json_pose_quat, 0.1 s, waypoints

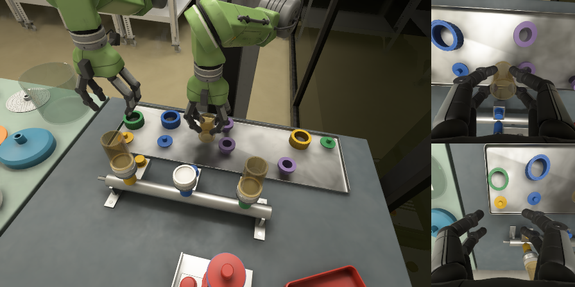R 459 -198 147, 0 0 -100, -2 100 0, 65, tips 19 -41 147, 18 41 147, -18 41 147, -18 -40 147. L 424 24 89, 1 0 -100, -1 100 0, 18, tips 19 17 146, 18 -17 146, -18 -17 146, -18 17 146. Base. Camera 846 106 518, -64 -9 -76, -18 98 4
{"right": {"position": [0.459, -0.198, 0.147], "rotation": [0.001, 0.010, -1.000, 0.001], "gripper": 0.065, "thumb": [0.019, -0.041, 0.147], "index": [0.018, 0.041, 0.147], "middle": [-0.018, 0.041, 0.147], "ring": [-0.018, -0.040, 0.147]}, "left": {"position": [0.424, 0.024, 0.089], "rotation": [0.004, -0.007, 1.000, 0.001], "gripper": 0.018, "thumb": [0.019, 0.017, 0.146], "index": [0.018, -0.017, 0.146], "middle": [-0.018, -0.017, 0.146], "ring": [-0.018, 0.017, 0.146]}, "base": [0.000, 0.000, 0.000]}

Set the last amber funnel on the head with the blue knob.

{"right": {"position": [0.445, -0.185, 0.140], "rotation": [-0.001, 0.012, -1.000, 0.000], "gripper": 0.066, "ring": [-0.018, -0.041, 0.147]}, "left": {"position": [0.478, 0.021, 0.143], "rotation": [0.002, -0.008, 1.000, 0.002], "gripper": 0.004, "thumb": [0.019, 0.007, 0.142], "index": [0.018, 0.000, 0.140], "middle": [-0.018, -0.003, 0.140], "ring": [-0.018, 0.000, 0.140]}}
